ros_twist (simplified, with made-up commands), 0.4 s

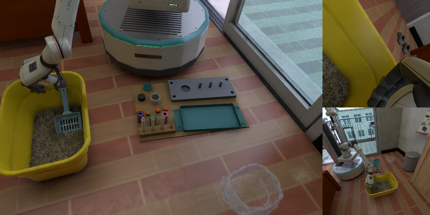R 582 -429 166, -34 -14 -93, 38 -93 0, 40, tips 27 17 177, 30 77 178, 6 79 178, -16 59 156, -33 65 144. Base. Camera 1213 119 895, -62 -2 -78, -9 100 4

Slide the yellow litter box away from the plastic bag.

twist: {linear: {x: -0.137, y: -0.055, z: 0.000}, angular: {x: 0.00, y: 0.00, z: 0.00}}
gripper: {position: 0.040}
thumb: {thumb_x: 0.000, thumb_y: 0.000, thumb_z: 0.000}
index: {index_x: 0.000, index_y: 0.000, index_z: 0.000}
middle: {middle_x: 0.000, middle_y: 0.000, middle_z: 0.000}
ring: {ring_x: 0.004, ring_y: -0.007, ring_z: -0.005}
little: {little_x: 0.000, little_y: -0.011, little_z: -0.004}
cmd_vel: {linear: {x: 0.000, y: 0.000}, angular: {z: 0.000}}
